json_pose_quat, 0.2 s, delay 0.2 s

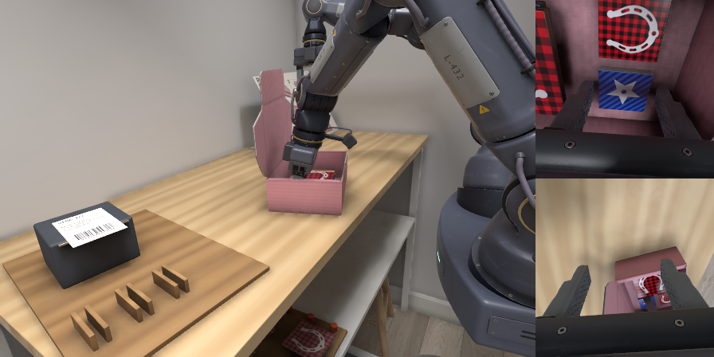R 529 -269 221, -3 20 -98, -100 2 3, 70. L 475 41 20, 21 4 -98, -18 98 0, 62. Base. Camera 227 693 303, 42 -85 -33, -91 -42 -6
{"right": {"position": [0.529, -0.269, 0.221], "rotation": [0.061, -0.697, 0.710, 0.084], "gripper": 0.070}, "left": {"position": [0.475, 0.041, 0.020], "rotation": [0.107, -0.088, 0.990, 0.009], "gripper": 0.062}, "base": [0.000, 0.000, 0.000]}

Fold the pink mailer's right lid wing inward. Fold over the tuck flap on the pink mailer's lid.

{"right": {"position": [0.566, -0.194, 0.228], "rotation": [0.060, -0.759, 0.645, 0.072], "gripper": 0.035}, "left": {"position": [0.454, 0.026, 0.109], "rotation": [0.106, -0.085, 0.991, 0.005], "gripper": 0.022}}
